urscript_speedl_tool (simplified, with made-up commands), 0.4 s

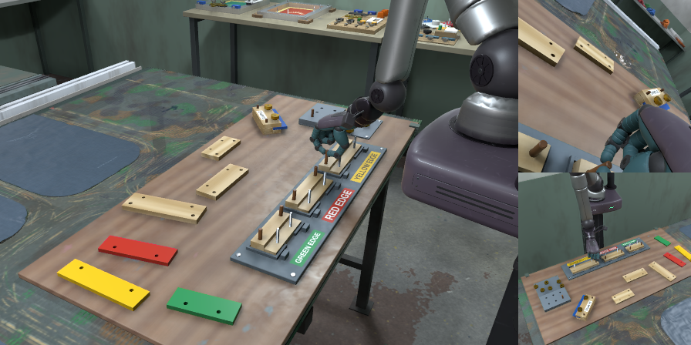R 173 550 1049, -5 99 11, -76 -11 64, 0, tips 18 35 106, 19 54 108, 7 45 63, -10 43 56, -22 42 51. Base. Camera 602, 1 50 87, 100 -1 0

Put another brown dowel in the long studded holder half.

speedl(in_tool([-0.002, 0.000, 0.003, 0.00, 0.00, 0.00]), a=5)
rq_move(225)
set_thumb([0.000, -0.018, 0.005])
set_index([-0.003, 0.029, 0.002])
set_middle([0.000, -0.003, 0.012])
set_ring([0.000, -0.005, 0.008])
set_little([0.000, -0.003, 0.004])
set_base([0.000, 0.000, 0.000])
